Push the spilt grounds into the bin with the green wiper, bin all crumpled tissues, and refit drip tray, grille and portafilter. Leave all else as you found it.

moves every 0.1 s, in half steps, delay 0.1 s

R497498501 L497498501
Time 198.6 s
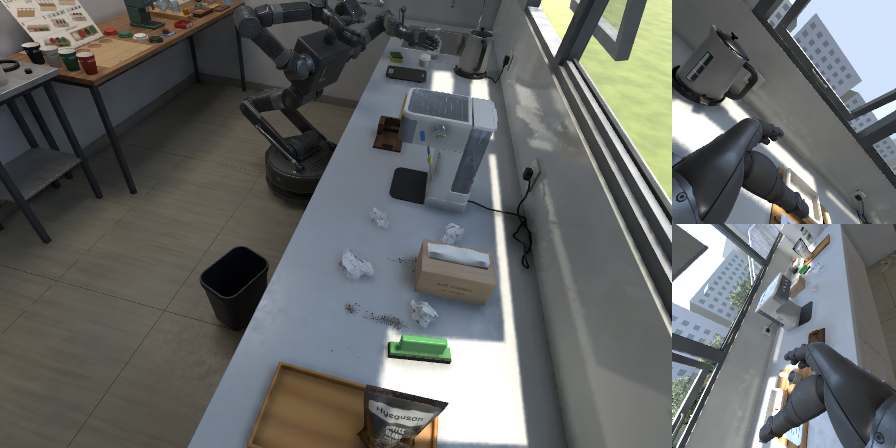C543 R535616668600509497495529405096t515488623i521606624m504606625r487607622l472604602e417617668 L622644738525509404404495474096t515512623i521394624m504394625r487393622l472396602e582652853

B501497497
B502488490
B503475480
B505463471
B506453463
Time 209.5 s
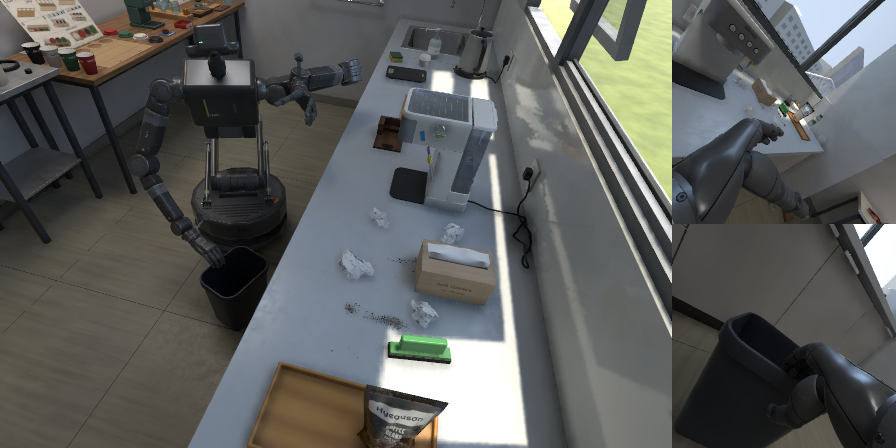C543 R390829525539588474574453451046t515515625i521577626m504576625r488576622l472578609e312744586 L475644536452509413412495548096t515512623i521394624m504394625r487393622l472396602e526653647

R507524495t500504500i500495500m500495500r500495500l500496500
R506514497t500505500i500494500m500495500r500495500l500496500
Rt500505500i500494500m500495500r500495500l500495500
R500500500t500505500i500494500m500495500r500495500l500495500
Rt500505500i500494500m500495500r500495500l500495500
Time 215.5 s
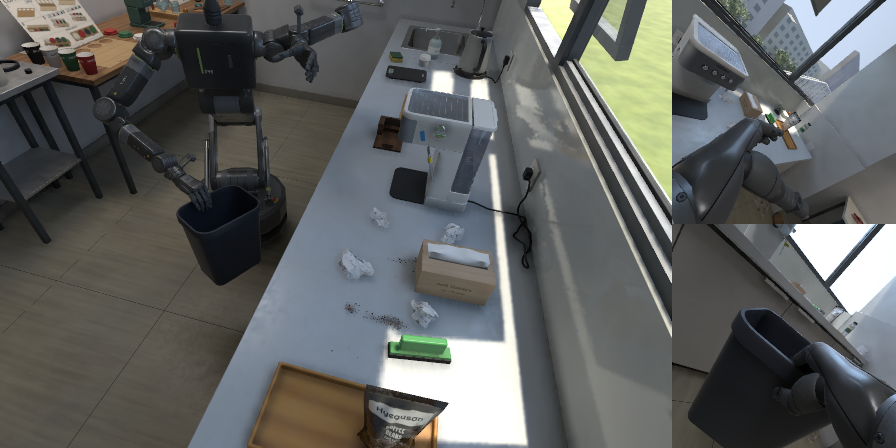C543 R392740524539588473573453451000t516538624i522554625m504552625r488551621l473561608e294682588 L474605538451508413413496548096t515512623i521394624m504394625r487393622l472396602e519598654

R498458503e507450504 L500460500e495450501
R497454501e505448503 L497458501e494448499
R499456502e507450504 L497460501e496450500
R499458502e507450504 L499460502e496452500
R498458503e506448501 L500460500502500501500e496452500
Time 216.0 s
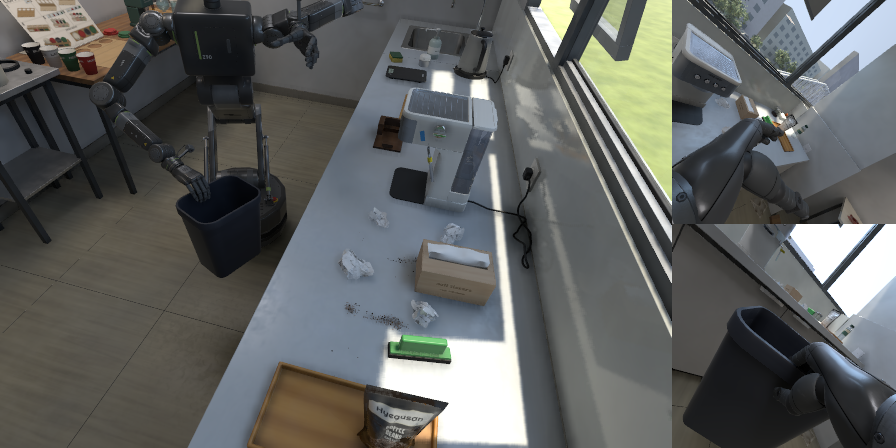C543 R392729524539588473573453451000t516537624i522554625m504552625r488552621l473561608e296667588 L474595537452508413413496548096t515512623i521394624m504394625r487393622l472396602e518585655

R497454501499500497500e505444499 L498458499e496452500
R498460503e506450501 L497462501e497456498
R498468503e509462508 L497470501501500498500e499462497
R499478502e509478512 L499480502e500472496
Re508498514 L499488502e502486497
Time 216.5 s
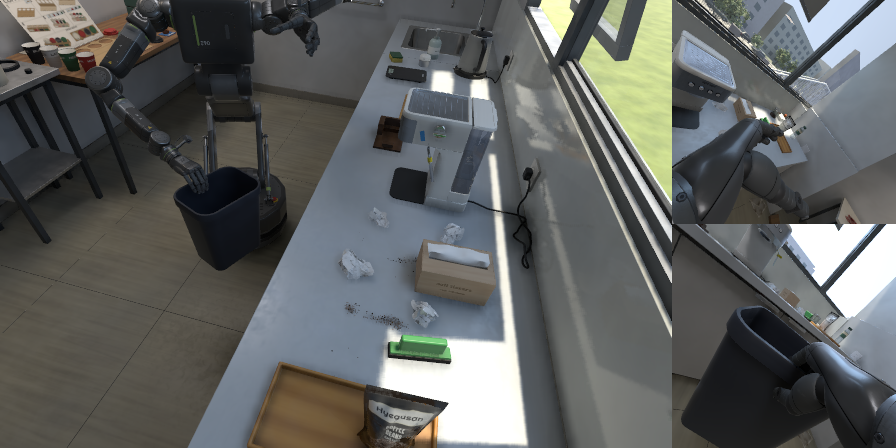C543 R392721524538588473574453451000t516538624i523554625m504552625r488552621l473561608e298656587 L474587536451509413413495548096t515512623i521394624m504394625r487393622l472396602e517575654

R498498503 L499496502e502498497
Re502504504 L499496502e501502498
hold
hold
hold
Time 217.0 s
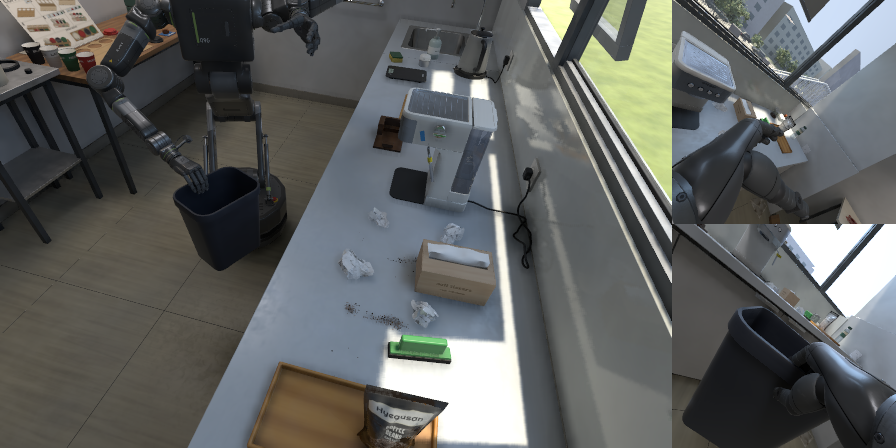C543 R392721524538588474573453451000t516537624i523554625m504552625r488552621l473561608e299655588 L475587536452509413413495548096t515512623i521394624m504394625r487393622l472396602e517574654

R499492502
L498500503502500504500
L499506502505500507500
L497510501506502510500
Rt502535482i497484493 L496516502508502514500
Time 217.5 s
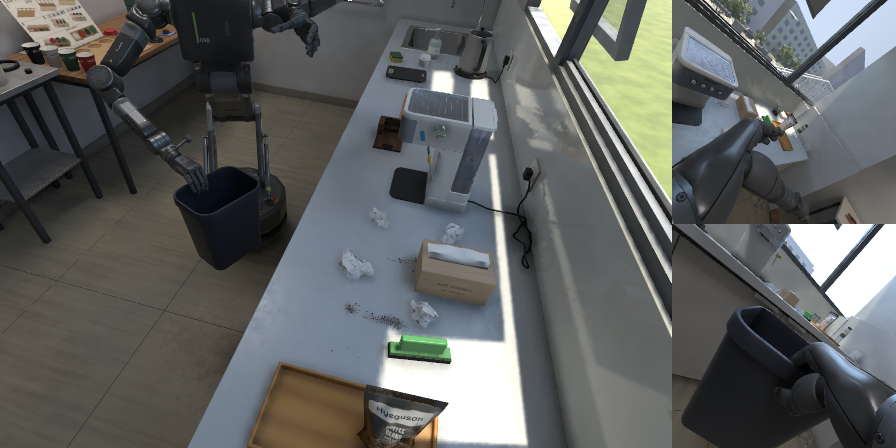C543 R392721524539588473573453451000t516538624i523554625m504552625r488552621l473561608e299654588 L475589536451509414413489548096t515512623i521394624m504394625r487393622l472396602e518574654

L497522505511502520500
L495526504516502525500
Ri501485494 L495530504516502528500
L493532505518502533500
L490534506519502539500
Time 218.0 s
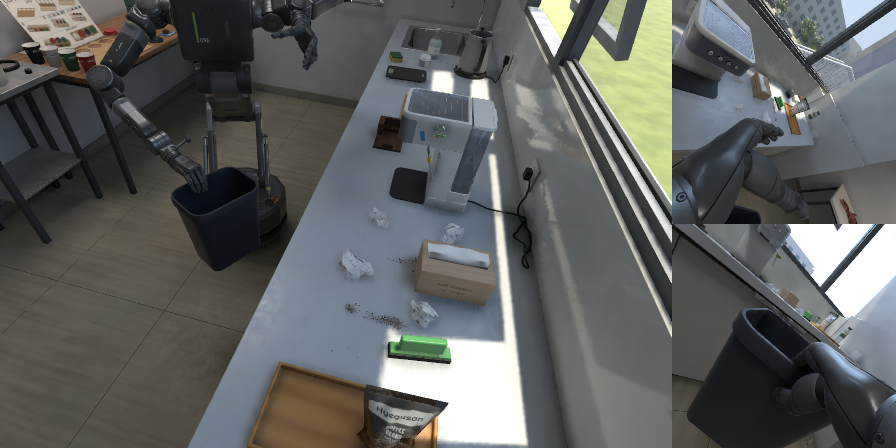C543 R392721524539588473573453451000t516538624i522554625m504552625r488551621l473561608e299654588 L474597536447508416420461546096t515512623i521394624m504394625r487393622l472396602e518575654

Ri498484493r500497499 L487534506521502544500
L485534510521502547500
L484530512519502550500
Rr501494497 L482526511519500555500
L481522510521498560500
